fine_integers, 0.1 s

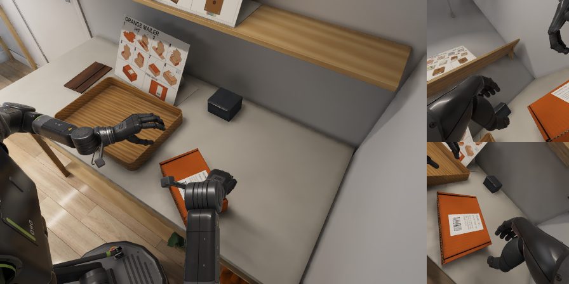R 497 -100 178, 2 1 -100, 77 64 2, 51, tips 15 14 124, 21 80 126, 4 80 126, -13 81 122, -27 83 109. L 433 196 182, 76 -12 -64, -63 9 -77, 62, tips 15 -8 124, 22 -85 125, 4 -86 125, -13 -86 122, -27 -88 109. Base. Camera 308 -417 894, 31 54 -78, 87 -49 1
49706,-10017,17800,13253,28367,218,5148,1480,1366,12440,2149,8043,12586,416,7985,12553,-1281,8111,12173,-2718,8281,10935,43327,19558,18200,-15881,18451,-8676,6203,1486,-845,12447,2153,-8545,12510,399,-8552,12499,-1254,-8600,12173,-2741,-8812,10925,0,0,0

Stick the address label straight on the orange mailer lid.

50000,-11378,18272,13374,28208,495,5725,1488,1073,12436,2146,8316,12581,418,8264,12550,-1278,8375,12168,-2712,8486,10927,43316,19501,18208,-15883,18444,-8678,6200,1497,-797,12445,2149,-8566,12510,404,-8572,12502,-1250,-8621,12174,-2735,-8825,10915,-2,-1,-2
